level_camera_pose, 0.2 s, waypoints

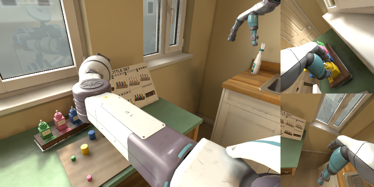R 499 136 814, 0 100 0, -24 0 97, 119, tips 21 -14 152, 30 130 154, 6 130 155. L -331 469 805, -3 100 -4, 73 5 69, 28, tips 21 -31 153, 34 -80 155, 9 -81 154. Base. Camera 1455, -1 46 89, 100 2 0
R625534454500600500476500597119t500500500i500500500m500500500 L417617451497600496573505569028t500500500i500500500m500500500 B500500500

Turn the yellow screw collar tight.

L417617451496600496581505558010t502482496i499506498m500509498
